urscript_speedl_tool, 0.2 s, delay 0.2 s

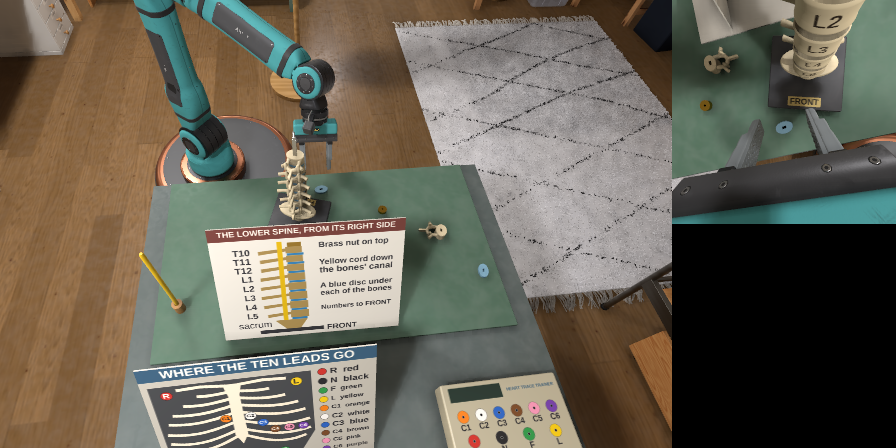R -21 842 721, 4 90 -43, -100 0 -9, 55. Base. Camera 989, 3 84 53, 100 -4 0

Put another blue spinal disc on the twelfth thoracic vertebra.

speedl(in_tool([-0.050, -0.014, 0.080, 0.03, -0.01, -0.09]), a=5)
rq_move(126)
set_base([0.000, 0.000, 0.00])
